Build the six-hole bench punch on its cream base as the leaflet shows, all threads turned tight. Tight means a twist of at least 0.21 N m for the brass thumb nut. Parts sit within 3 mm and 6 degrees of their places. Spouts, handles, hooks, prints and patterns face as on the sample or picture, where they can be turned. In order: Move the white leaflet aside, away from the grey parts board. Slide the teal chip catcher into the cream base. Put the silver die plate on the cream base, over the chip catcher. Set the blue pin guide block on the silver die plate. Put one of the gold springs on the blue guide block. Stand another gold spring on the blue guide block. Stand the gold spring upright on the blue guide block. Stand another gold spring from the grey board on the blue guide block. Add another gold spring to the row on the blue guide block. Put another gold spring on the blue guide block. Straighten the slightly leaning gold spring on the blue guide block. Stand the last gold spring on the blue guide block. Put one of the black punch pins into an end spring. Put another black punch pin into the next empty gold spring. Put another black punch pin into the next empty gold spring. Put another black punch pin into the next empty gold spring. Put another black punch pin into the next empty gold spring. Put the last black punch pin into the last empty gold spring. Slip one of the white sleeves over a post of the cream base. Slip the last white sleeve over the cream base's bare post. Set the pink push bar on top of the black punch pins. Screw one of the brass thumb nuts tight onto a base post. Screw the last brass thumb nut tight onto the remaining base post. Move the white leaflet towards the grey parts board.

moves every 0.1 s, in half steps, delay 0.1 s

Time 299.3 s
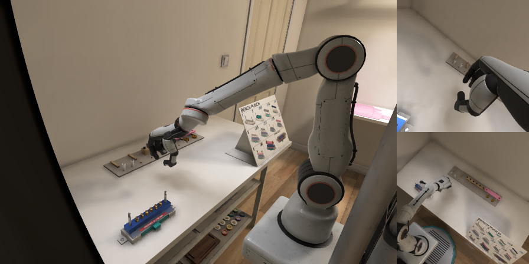C524 R469624451497600505423494564015t524540655i524591657m509562605r486557594l470556585e583510397

R478504551500500500500i500498500
R478504551t500501500
R476504550500502500500t500503500
R476502550t500501500i500498499
R475502551500500500500t500503499i501496498m500500498r499501497l501500498
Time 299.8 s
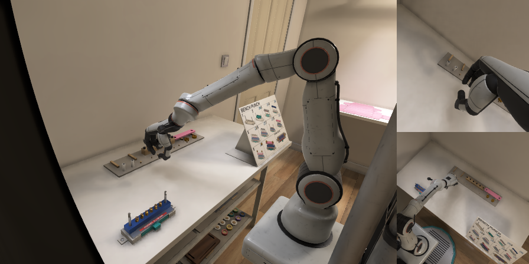C524 R463626464498600504423496564011t525543655i525588657m509562605r486557594l470556585e573513404

R476504550t499500500i500499500m500500501r499500500l501500500
R476504550499500502500t500502499i500498499m500500499r500500499l500500499
R478504551t500501501i500501501m500500502r500500501l500500501
R478502551i500501500
R477504548500500500500r500500501
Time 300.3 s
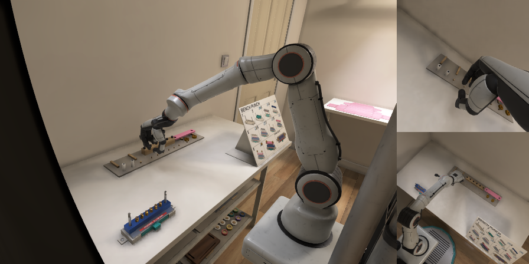C524 R456627476499600502423497564007t524545654i525586656m509561604r486557593l470556584e564517412

R476504550
R476504550
R477502548500500500500
R476502550
R478504551499502502500
